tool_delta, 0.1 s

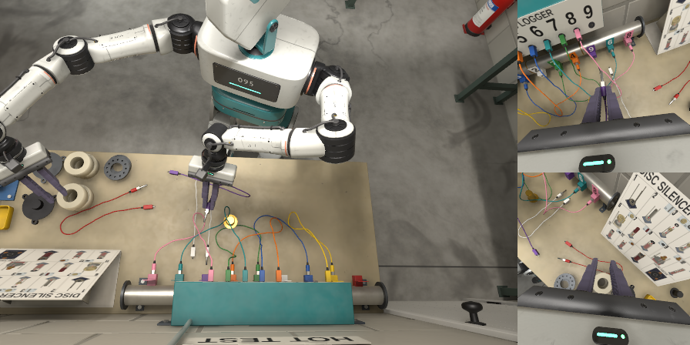R -517 951 234, 24 90 -36, -82 -1 -57, 30. L -68 969 219, -10 87 -48, -98 1 22, 13. Base. Camera 1214, 9 94 32, 100 -9 0

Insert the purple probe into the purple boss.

R500500500500500500500 L489498551504500492496 B500500500
